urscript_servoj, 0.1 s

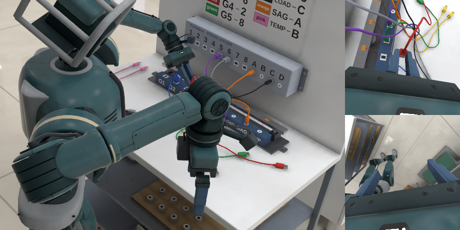R joints 7 123 20 109 -49 102 -153, 311 -366 412, 0 0 -100, 0 -100 0, 110. L joints 57 97 -79 82 145 -57 92, 398 526 127, 46 -52 -72, -76 -65 -1, 15. Torso joints 485. Base. Camera 171 -1109 1090, 9 82 -56, 100 -5 8
servoj([0.1272, 2.1386, 0.3517, 1.9047, -0.8604, 1.7818, -2.6628]) # right
rq_move(0) # right
servoj([0.9905, 1.6892, -1.3784, 1.4338, 2.5342, -0.9954, 1.6018]) # left
rq_move(221) # left
set_torso([0.485])
set_base([0.000, 0.000, 0.0000])

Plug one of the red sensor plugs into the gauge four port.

servoj([0.1283, 2.1377, 0.3507, 1.9051, -0.8615, 1.7823, -2.6632]) # right
servoj([0.9751, 1.6306, -1.4130, 1.3269, 2.6005, -0.9980, 1.5192]) # left
rq_move(255) # left
